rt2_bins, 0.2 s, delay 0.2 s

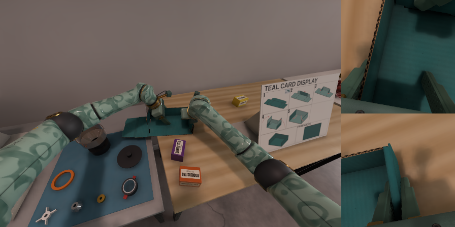R 649 -21 31, 56 12 -82, 22 -98 1, 10. L 640 97 23, 21 -45 -87, -97 -22 -13, 73. Base. Head 9 43. Camera 191 12 476, 72 11 -68, 15 -99 0

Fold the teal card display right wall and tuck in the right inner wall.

0 128 128 125 128 128 128 235 128 128 128 128 128 128 86 128 128 128 128 128
